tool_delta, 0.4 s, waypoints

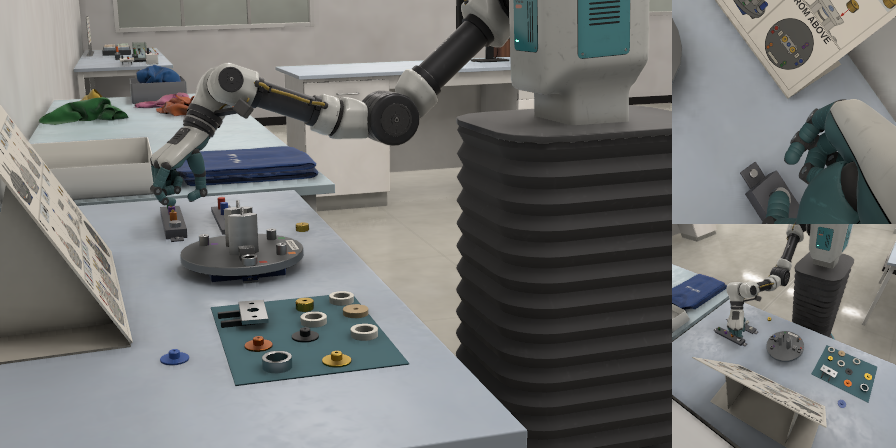R -282 348 1507, 1 100 0, -75 0 -66, 14, tips 17 26 106, 17 66 108, 6 43 74, -10 40 67, -21 39 59. Base. Camera 407, -1 25 97, 100 2 0

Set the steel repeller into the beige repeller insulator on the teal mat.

R475501520500500514499t501501500i500501500m500500500r500500500l499500500 B500500500
